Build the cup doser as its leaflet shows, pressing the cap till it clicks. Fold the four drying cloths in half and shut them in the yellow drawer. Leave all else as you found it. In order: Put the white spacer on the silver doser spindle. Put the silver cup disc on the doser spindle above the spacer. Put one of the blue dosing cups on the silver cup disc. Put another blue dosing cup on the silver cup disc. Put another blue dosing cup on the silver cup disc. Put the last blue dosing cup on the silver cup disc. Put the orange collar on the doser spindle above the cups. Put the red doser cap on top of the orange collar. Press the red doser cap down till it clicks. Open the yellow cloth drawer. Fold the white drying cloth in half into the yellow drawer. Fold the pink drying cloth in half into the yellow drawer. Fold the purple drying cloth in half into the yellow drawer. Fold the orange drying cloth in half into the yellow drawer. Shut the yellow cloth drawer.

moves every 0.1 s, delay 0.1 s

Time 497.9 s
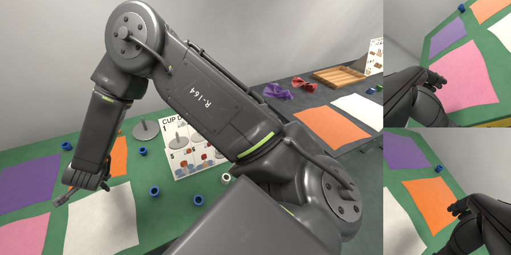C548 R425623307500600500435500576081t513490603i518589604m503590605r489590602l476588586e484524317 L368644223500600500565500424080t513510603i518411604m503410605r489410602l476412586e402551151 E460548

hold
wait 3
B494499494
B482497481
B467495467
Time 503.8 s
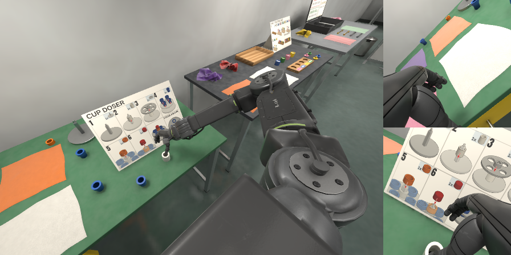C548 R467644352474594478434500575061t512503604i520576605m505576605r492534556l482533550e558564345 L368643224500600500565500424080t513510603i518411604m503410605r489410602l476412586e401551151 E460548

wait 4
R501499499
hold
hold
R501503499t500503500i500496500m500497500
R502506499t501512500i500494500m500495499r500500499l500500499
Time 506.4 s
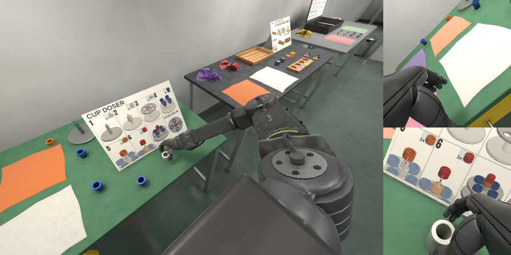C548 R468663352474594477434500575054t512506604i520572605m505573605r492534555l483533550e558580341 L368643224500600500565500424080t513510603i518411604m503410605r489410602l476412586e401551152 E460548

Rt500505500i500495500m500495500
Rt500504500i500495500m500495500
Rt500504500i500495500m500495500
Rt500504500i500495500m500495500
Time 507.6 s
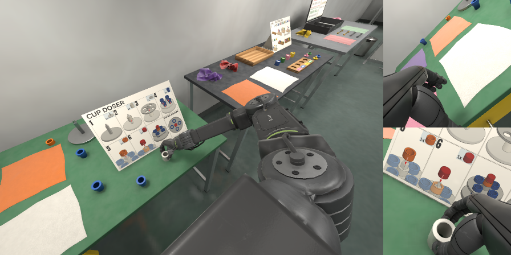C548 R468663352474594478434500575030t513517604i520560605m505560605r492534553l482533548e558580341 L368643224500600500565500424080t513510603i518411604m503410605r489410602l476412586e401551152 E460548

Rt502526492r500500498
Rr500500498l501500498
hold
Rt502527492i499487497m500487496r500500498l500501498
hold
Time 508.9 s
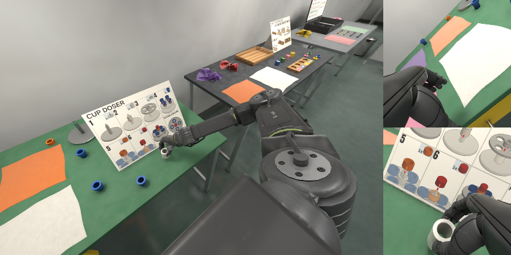C548 R468654352474594478435500576030t513517604i520559605m504560605r492535547l482535543e560576342 L368643224500600500565500424080t513510603i518411604m503410605r489410602l476412586e401551151 E460548

R496458497500508500500
R493458495500508500500
R491459495500509500500
R490462495500508500500
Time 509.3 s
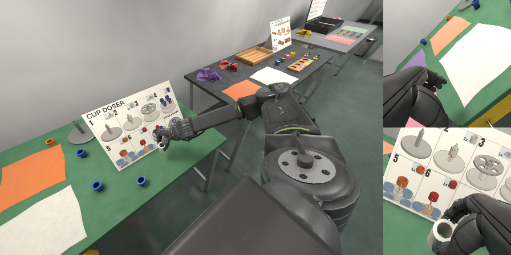C548 R466641352472594481442500581030t513517604i520559605m504560605r491535547l482535543e563571342 L368643224500600500565500424080t513510603i518411604m503410605r489410602l476412586e401551152 E460548

R490465494500508500500
R491471495500506500500
R493478495500505500500
R496486497
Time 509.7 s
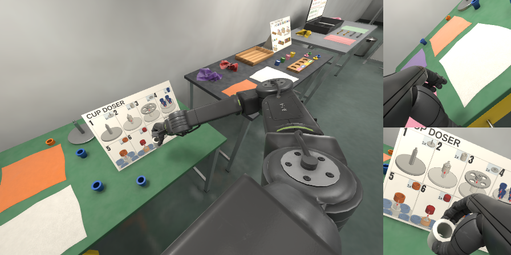C548 R463630350471594483449500586030t513517604i520559605m504560605r491535547l482535543e561568343 L368643224500600500565500424080t513510603i518411604m503410605r489410602l476412586e401551152 E460548

hold
hold
hold
hold
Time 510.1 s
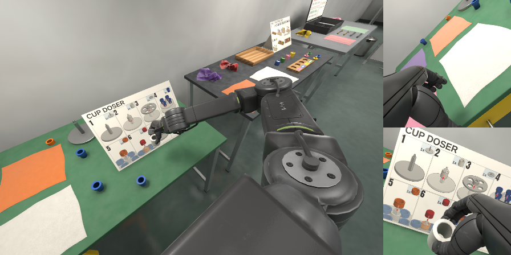C548 R462625349470594484452500588030t513517604i520559605m504560605r491535547l482535543e560567344 L368643224500600500565500424080t513510603i518411604m503410605r489410602l476412586e401551152 E460548

B500502500
B502509500
B504520500
B506530501
B508539501
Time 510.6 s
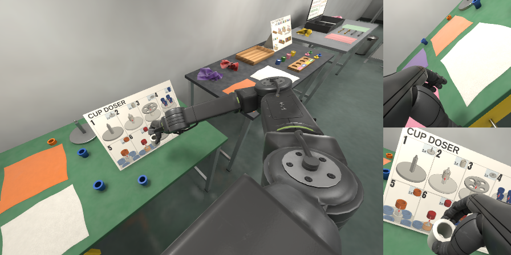C548 R461626349469594484452500588030t513517604i520559605m504560605r491535547l482535543e558567343 L367643223500600500565500424080t513510603i518411604m503410605r489410602l476412586e399551150 E460548

B509546501
B510553501
R501499499 B511557501
Rt501527491r500501500 B512560501
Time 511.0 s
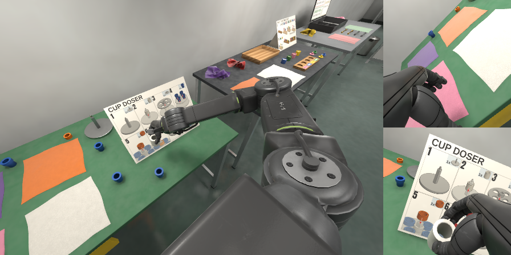C548 R461626349470594484452500588030t513517604i520559605m504560605r491535547l482535543e560567344 L368643223500600500565500424080t513510603i518411604m503410605r489410602l476412586e401551151 E460548

B513561501
B512561501
B511558501
B511554501
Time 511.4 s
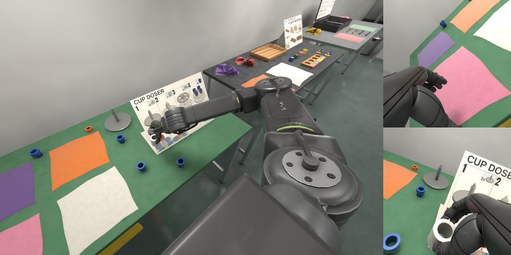C548 R462626349470594484452500588030t512517604i520559605m504560605r491536547l482535543e560567344 L368644224500600500565500424080t513510603i518411604m503410605r489410602l476412586e401551152 E460548

B510547501
B508540501
B506531501
B504521501
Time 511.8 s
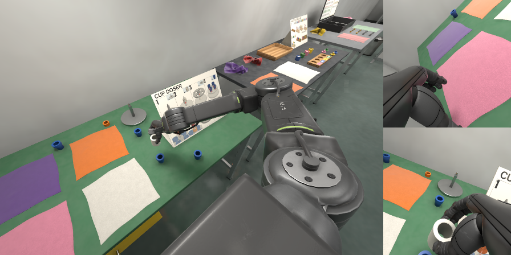C548 R462625350470594484452500588030t512517604i520559605m504560605r491536547l482535543e560567344 L369644224501600500565500424080t513510603i518411604m503410605r489410602l476412586e401551151 E460548

B502511500
B504504500
B511505500
B521510500
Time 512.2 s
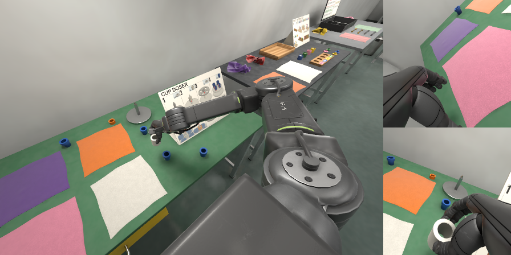C548 R462625350470594484452499588030t512517604i520559605m504560605r491536547l482535543e561567345 L369643224500600500565500424080t513510603i518411604m503410605r489410602l476412586e402551152 E460548

B531515500
B540519501
B547523501
B552526501
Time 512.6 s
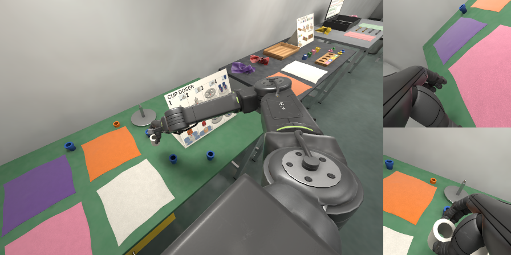C548 R461625350470594484452499588030t512517604i520559605m504560605r491536547l482535543e559567344 L367643224500600500565500424080t513510603i518411604m503410605r489410602l476412586e400551152 E460548

B555527500
B555526500
B552525501
B548524501
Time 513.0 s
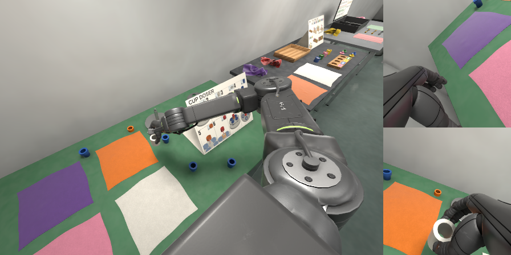C548 R462626349470594484452500588030t512517604i520559605m504560605r491536547l482535543e560567344 L368644224500600500565500424080t513510603i518411604m503410605r489410602l476412586e401551152 E460548

B542521500
Rt503526492i498486496m501486495 B534517500
B524512500
B514506500
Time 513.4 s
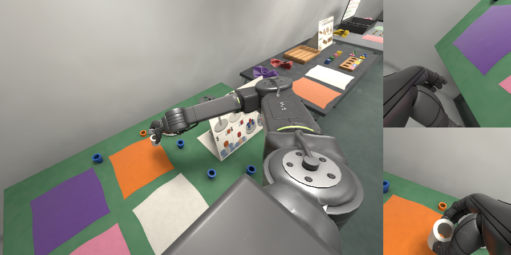C548 R462626349470594484452500588030t512517604i520559605m505560605r491536547l482535543e560567344 L369644223501600500565500424080t513510603i518411604m503410605r489410602l476412586e401551152 E460548

hold
hold
hold
hold
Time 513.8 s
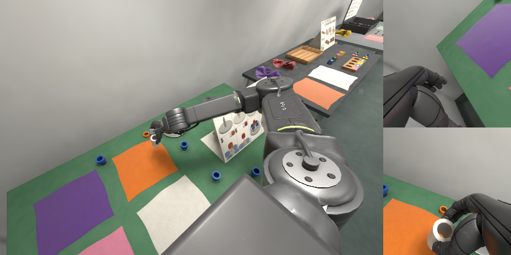C548 R463625349470594484452500588030t512517604i520559605m506560605r491536547l482535543e562567343 L369643223500600500565500424080t513510603i518411604m503410605r489410602l476412586e403551151 E460548

hold
hold
hold
hold
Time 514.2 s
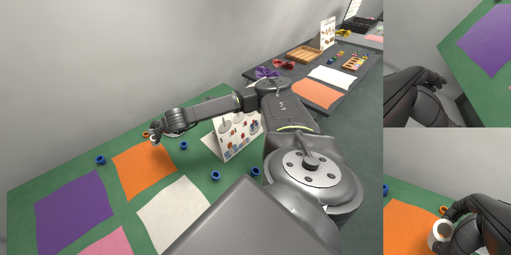C548 R462626349470594484452500588030t512517604i520559605m506560605r491536547l482535543e560567344 L368644224500600500565500424080t513510603i518411604m503410605r489410602l476412586e402551152 E460548

R504499503500502500500
R505500508500505500500
R506501514500509500500
R508501519500512500500
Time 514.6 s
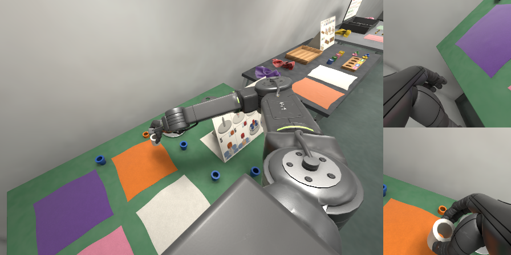C548 R462626350470594485454500589030t512517604i520559605m506560605r491536547l482535543e560567344 L368643224500600500565500424080t513510603i518411604m503410605r489410602l476412586e401551152 E460548

R510501523500515500500
R512501526500517500500
R513501528500518500500
R513501529501518500500
